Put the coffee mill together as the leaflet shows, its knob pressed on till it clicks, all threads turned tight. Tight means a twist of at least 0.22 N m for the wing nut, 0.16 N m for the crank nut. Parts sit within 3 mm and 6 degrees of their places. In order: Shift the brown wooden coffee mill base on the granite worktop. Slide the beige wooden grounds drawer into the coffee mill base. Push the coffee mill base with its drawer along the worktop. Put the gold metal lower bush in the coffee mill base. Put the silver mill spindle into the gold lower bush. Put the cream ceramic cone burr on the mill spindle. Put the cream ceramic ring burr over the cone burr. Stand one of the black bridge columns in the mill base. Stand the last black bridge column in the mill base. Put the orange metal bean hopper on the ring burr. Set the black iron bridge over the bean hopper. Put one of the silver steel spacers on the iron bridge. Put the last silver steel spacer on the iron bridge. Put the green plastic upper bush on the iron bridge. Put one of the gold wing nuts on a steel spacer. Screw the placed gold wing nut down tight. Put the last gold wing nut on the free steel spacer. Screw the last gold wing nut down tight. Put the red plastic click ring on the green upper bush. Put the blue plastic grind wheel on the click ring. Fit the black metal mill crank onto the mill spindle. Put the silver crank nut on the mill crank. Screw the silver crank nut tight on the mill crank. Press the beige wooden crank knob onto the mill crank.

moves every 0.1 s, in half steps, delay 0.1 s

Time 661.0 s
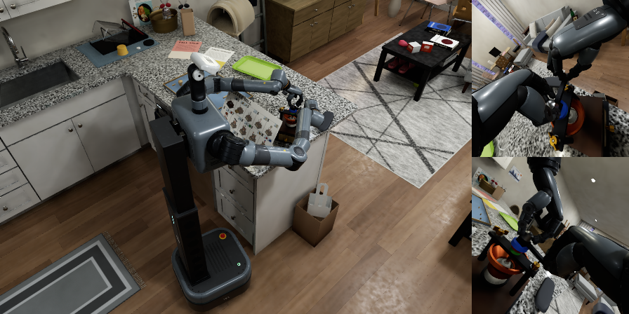C546 R589821651504582557504443582000t517537623i524549623m506557625r486543556e553784522 L572820660500600499405500469024t519474623i525434624m506433625r487459558e460786666

Lt500499500
hold
Lt499498500
hold
L503502500500486500500
L502502501502446501500t500498500
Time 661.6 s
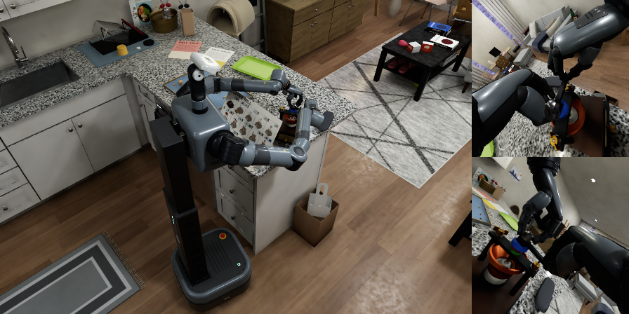C546 R589821651504582557504443582000t517537623i524549623m506557625r486543556e553784522 L572820661500600499405500469024t519474623i525434624m506433625r487459558e460786666

L501502498500410503500
L504500498500394500500e565514460
L504500498501406498500
L501500498502446501500
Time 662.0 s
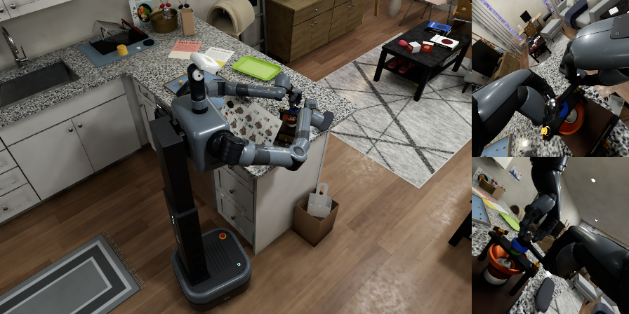C546 R589821651504582557504443582000t517537623i524549623m506557625r486543556e553784522 L572821661500600499438499422023t519473623i525434624m506433625r487459558e469790661

Lt501499500
Lt501500500
L500500500
Lt497501501i500501501m500505500r500501509
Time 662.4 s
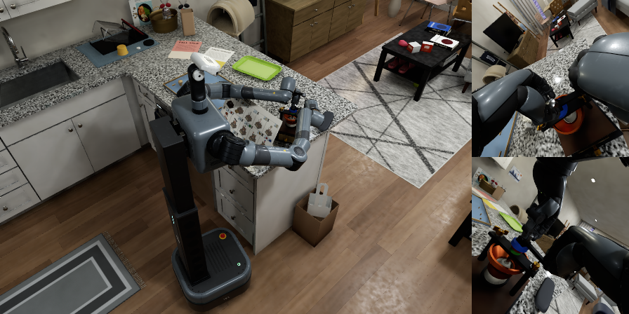C546 R589821651504582557504443582000t517537623i524549623m506557625r486543556e553784522 L572821661500600499458499409022t519473623i525434624m506433625r487459558e474790657

Li500503501m500506500
Lt498501500m500506499
Li499506500m500501500
Lt500497499i500502499m500502499
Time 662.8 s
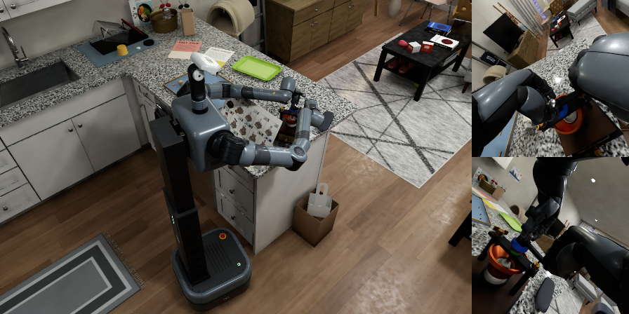C546 R589821651504582557504443582000t517537623i524549623m506557625r486543556e553784522 L572820661500600499458499409021t517474624i525436625m506437625r487460567e474790657

Lt501486497i500506498m500507497r500500498
Lt502477493i499510496m500511495r500500497
Lt502478493i499511496m500512495r500500497
L501500498500512500500t502480494i499510497r500500497
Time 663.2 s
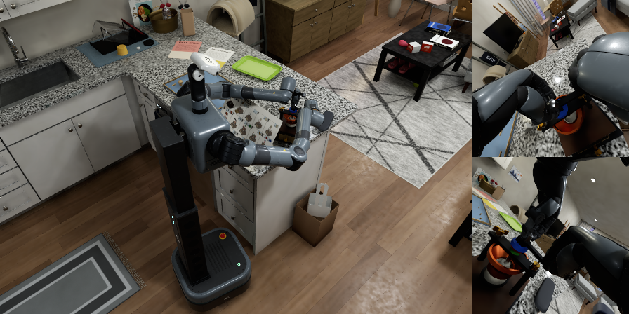C546 R589821651504582557504442582000t517537623i524549623m506557625r486543556e553784522 L572821661499600500458499409017t517471623i525438624m506438625r487460565e474790657

L502500501500554500500t502478493i499511496m500513494r500500497
L502500501500592500500t503477492r500500497e436486544
L500500500498606499500t501482495i499508498m500509496r500500497
L502500501498594499500t501479493i499509497m500510495r500500497
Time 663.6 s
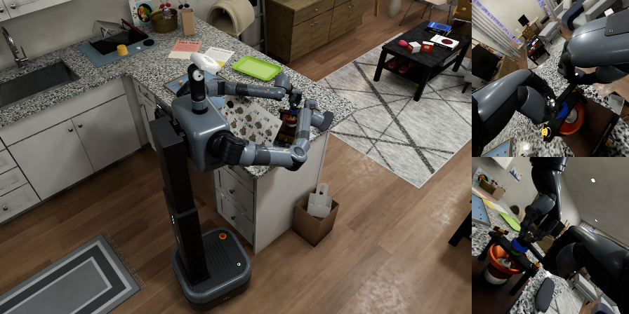C546 R589821651504582557504443582000t517537623i524549623m506557625r486543556e553784522 L572821661499600500420499440015t518470623i525439624m506439624r487460561e467789662

L502498501498552499500t501477492i499511496m500512494
L503498500498516499500t500476491i499513495r500499498
hold
Li499512496
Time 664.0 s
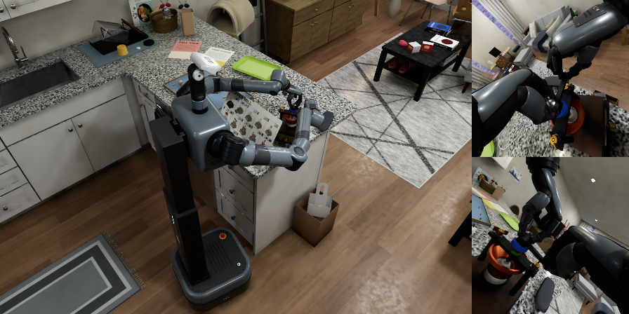C546 R589821651504582557505443582000t517537623i524549623m506557625r486543556e553784522 L572821661500600500405500469014t518470623i525439624m506439624r487459558e460786666

Lt500484495i499508497m500508496
Lt500496499i500502499m500502499
Lt500501500i500499500m500499500
Lt500501500i500499500m500499500
Lt500501500i500498500m500498500
L502500501t500502500i500498500m500498500
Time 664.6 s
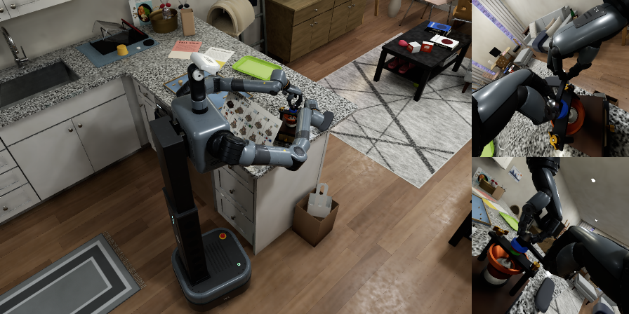C546 R589821651504582557504443582000t517537623i524549623m506557625r486543556e553784522 L572820661500600500405500469019t519473624i525437624m506437625r487459558e460786666

Lt500502500i500497500m500497500
Lt500502499
hold
Lt499500500i500499500m500497500r500501503
Li500499500r500501505
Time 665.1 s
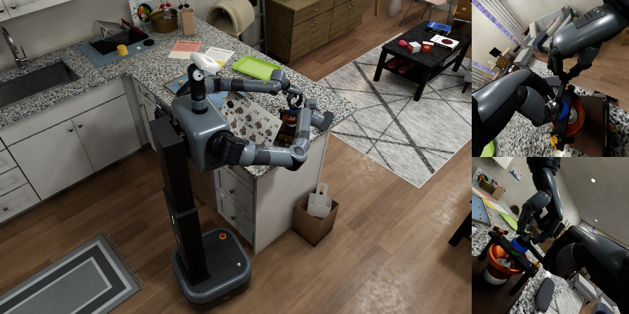C546 R589821651504582557504443582000t517537623i524549623m506557625r486543556e553784522 L572820661500600500405500469025t519475623i525434624m506434625r487459558e460786666

Lt499499501r500501506
Li500499500r500500505
Li500499500r500500504
hold
